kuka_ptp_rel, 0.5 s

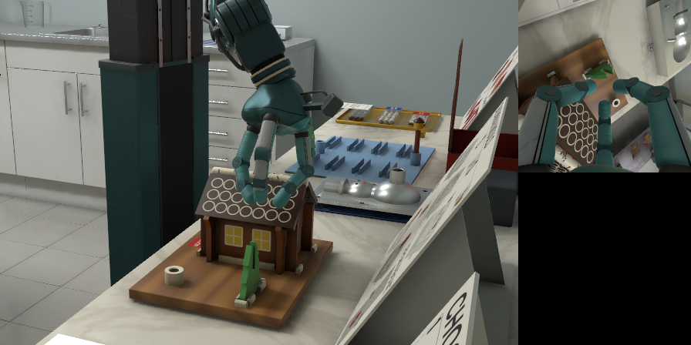R joints 52 16 85 28 -86 71, 398 -361 949, 13 -45 -88, -65 -71 27, 27, tips 0 -22 152, 19 11 152, -19 11 152. Torso joints 840. Base. Camera 857 -1068 1234, -53 80 -29, 83 56 2

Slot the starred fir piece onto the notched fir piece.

PTP_REL {A1 -8.48, A2 -9.51, A3 21.63, A4 -0.06, A5 -16.99, A6 9.34}
GRIP(26.0)
